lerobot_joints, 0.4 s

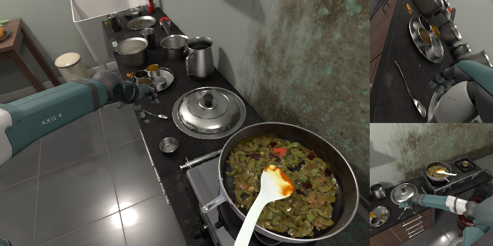R joints -85 40 69 31 -21, 117 715 65, 22 7 -97, -20 98 2, 80, tips 15 -1 125, 21 94 126, 4 94 125. Torso joints 477. Camera 482 286 589, -32 58 -74, 92 38 -10
{"j1.pos": -85.2, "j2.pos": 39.7, "j3.pos": 69.0, "j4.pos": 30.9, "j5.pos": -20.8, "grip.pos": 83, "thumb_x.pos": 14.7, "thumb_y.pos": -0.6, "thumb_z.pos": 124.6, "index_x.pos": 21.1, "index_y.pos": 94.1, "index_z.pos": 125.7, "middle_x.pos": 4.2, "middle_y.pos": 94.1, "middle_z.pos": 125.3, "t1.pos": 476.8}

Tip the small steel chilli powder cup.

{"j1.pos": -83.0, "j2.pos": 29.4, "j3.pos": 85.6, "j4.pos": 20.0, "j5.pos": -38.2, "grip.pos": 83, "thumb_x.pos": 14.8, "thumb_y.pos": 0.4, "thumb_z.pos": 124.6, "index_x.pos": 21.0, "index_y.pos": 94.3, "index_z.pos": 125.6, "middle_x.pos": 4.2, "middle_y.pos": 94.4, "middle_z.pos": 125.3, "t1.pos": 476.8}
